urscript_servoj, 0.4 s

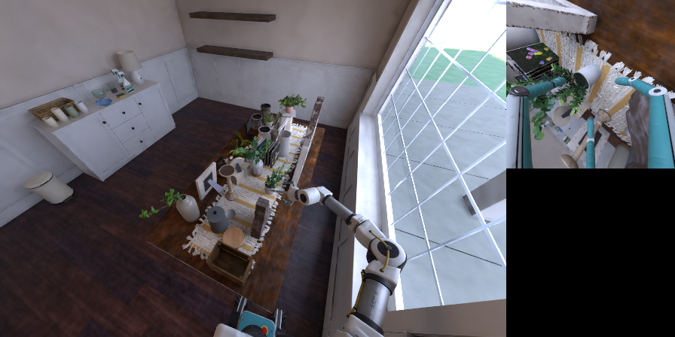R joints 96 29 -110 71 -73 29 49, 769 37 942, 48 51 -71, -87 34 -35, 113, tips 0 -63 200, 54 31 200, -55 32 199. Torso joints 338. Base. Camera 95 17 1863, 65 20 -73, 29 -96 0
servoj([1.6772, 0.5009, -1.9160, 1.2472, -1.2801, 0.5120, 0.8551])
rq_move(90)
set_thumb([0.000, -0.063, 0.200])
set_index([0.054, 0.031, 0.200])
set_middle([-0.055, 0.032, 0.199])
set_torso([0.338])
set_base([0.000, 0.000, 0.0000])

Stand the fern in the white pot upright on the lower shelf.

servoj([1.5730, 0.3937, -1.8751, 1.0616, -1.2322, 0.5024, 0.7489])
rq_move(89)
set_index([0.055, 0.031, 0.200])
set_base([0.000, 0.000, -0.0003])
